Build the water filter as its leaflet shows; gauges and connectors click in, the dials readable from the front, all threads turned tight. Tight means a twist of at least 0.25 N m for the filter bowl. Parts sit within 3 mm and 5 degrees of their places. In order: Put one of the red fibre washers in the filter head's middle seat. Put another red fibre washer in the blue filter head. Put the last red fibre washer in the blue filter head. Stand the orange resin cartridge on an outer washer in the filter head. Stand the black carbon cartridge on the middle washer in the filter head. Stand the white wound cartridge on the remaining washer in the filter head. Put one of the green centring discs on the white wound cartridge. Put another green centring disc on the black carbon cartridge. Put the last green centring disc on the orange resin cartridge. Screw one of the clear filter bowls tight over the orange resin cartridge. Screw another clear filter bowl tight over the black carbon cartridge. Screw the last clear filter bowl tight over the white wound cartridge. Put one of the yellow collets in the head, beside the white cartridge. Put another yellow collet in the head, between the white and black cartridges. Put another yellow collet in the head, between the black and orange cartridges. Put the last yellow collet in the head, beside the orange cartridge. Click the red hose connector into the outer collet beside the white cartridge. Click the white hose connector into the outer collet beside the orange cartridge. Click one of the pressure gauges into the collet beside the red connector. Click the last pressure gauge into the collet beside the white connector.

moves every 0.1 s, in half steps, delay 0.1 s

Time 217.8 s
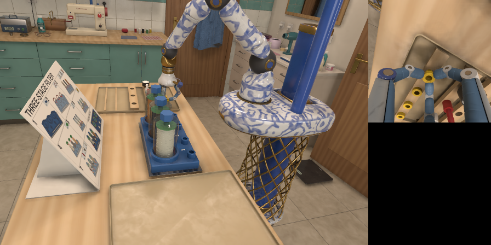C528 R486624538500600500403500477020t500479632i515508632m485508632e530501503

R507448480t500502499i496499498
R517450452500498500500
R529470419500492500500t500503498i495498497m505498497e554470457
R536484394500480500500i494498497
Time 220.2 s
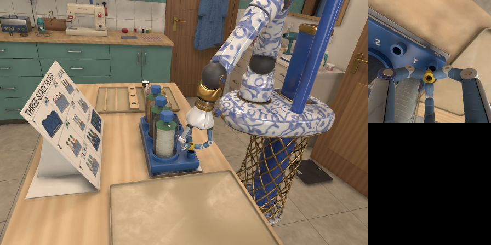C528 R514614424484599496526501403020t500480631i515508632m485508632e569496466

R499500503498500501500i496499498m504499498
hold
hold
R502502499
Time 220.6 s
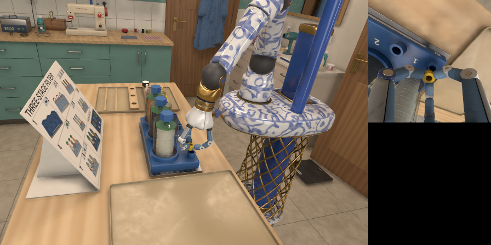C528 R514614424483598495526500403020t500480632i515508632m485508632e569496466

R505504497
R508506498499500503500
R508506498
R504506498
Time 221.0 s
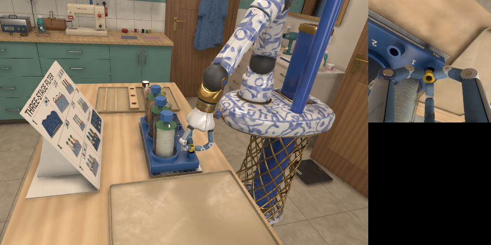C528 R515615423482598495526500403020t500480632i515508632m485508632e570496465

R502506499
R503504501
R504502503501500497500
R501502502501500493500
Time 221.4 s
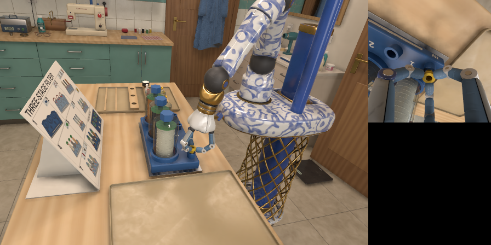C528 R516616423483598495526500403020t500480632i515508632m485508632e570497465

R497504499502500487500
R495506498504500482500
R495508498506500481500
R496508500505498484500
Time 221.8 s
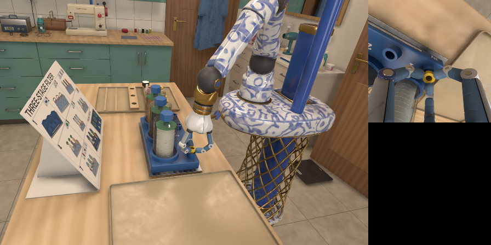C528 R516618423494600498526500403020t500480632i515508632m485508632e564499464

R498504501503500489500
hold
R500500500499500498500
hold
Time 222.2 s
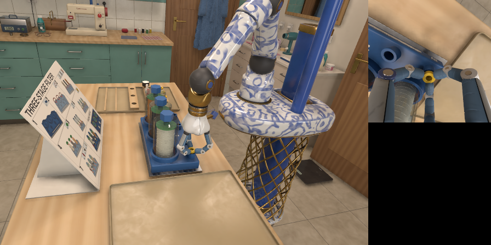C528 R516618423499600499526500403020t500480632i515508632m485508632e561501464

hold
R500498500t500501500i497499499m503499499
Rt500501500i499500500m501500500
Rt500499500i501500500m499500500
Rt500498500i501501500m499501500
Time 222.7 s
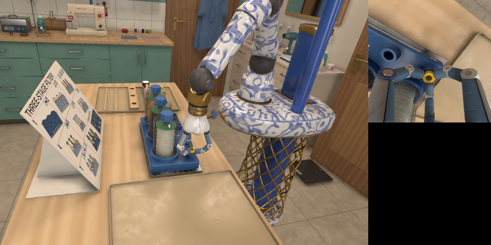C528 R516618423499600499526499403022t500479632i516509633m484509633e561501464

Rt500497499i502501499m498501499
Rt500497500i502502500m498502500
Rt500497500i504502500m497502500
Ri504503500m496503500
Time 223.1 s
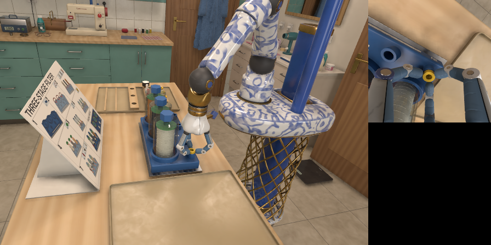C528 R516618423499600499526499403028t500476632i518510632m482510632e561501464

Ri504502500
Rt500500501
R501492502
R505472504
